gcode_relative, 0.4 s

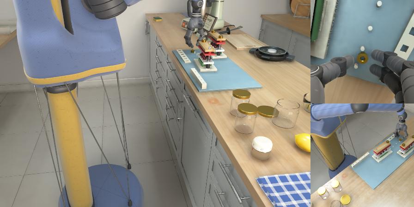R 791 234 994, 0 -1 -100, -100 1 0, 30, tips 0 -27 176, 15 25 178, -15 25 178. Base. Camera -205 -1273 1518, 37 79 -48, 91 -42 0

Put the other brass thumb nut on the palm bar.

G91 G1 X0.3 Y6.6 Z-16.7 A-0.1 B-0.2 C-1.3 S30.3
